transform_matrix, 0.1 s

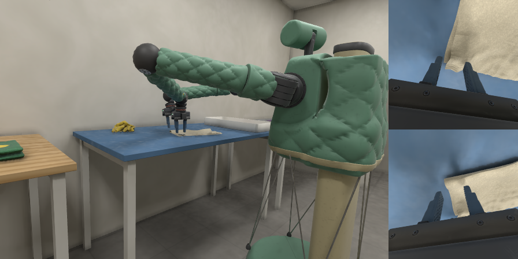R 816 219 848, -23 1 -97, -20 -98 3, 42. L 695 245 834, 0 -4 -100, -20 -98 4, 42. Base. Camera -354 1129 1040, 72 -68 -14, -69 -73 4
right matrix: 0.954 -0.197 -0.225 0.816 -0.200 -0.980 0.013 0.219 -0.223 0.033 -0.974 0.848; gripper: 0.042
left matrix: 0.981 -0.196 -0.003 0.695 -0.196 -0.980 -0.037 0.245 0.004 0.037 -0.999 0.834; gripper: 0.042
base: 0.000 0.000 0.000

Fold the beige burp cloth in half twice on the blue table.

right matrix: 0.954 -0.198 -0.225 0.816 -0.201 -0.980 0.013 0.219 -0.223 0.033 -0.974 0.847
left matrix: 0.981 -0.196 -0.003 0.695 -0.196 -0.980 -0.037 0.245 0.004 0.037 -0.999 0.831
